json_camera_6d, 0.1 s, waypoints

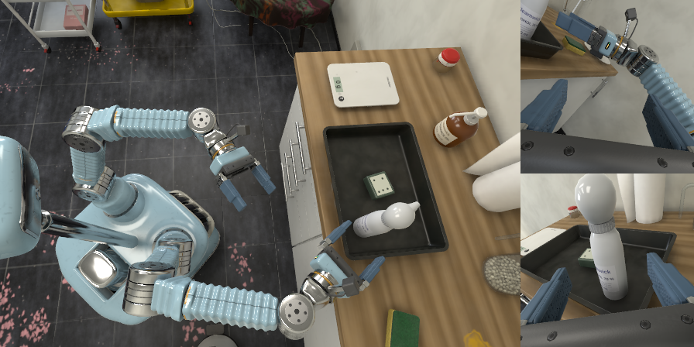R 232 161 627, 73 -52 43, 65 73 -21, 94. L -11 53 651, 59 78 -20, -66 33 -67, 94. Camera 1672, 6 -32 -95
{"right": {"position": [0.232, 0.161, 0.627], "rotation": [0.206, -0.434, -0.877, 0.646, 0.733, -0.211], "gripper": 0.094}, "left": {"position": [-0.011, 0.053, 0.651], "rotation": [0.461, -0.530, -0.712, -0.662, 0.329, -0.674], "gripper": 0.094}}

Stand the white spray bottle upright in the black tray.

{"right": {"position": [0.206, 0.177, 0.604], "rotation": [0.209, -0.441, -0.873, 0.648, 0.731, -0.214], "gripper": 0.094}, "left": {"position": [-0.010, 0.053, 0.651], "rotation": [0.461, -0.531, -0.711, -0.661, 0.329, -0.674], "gripper": 0.094}}
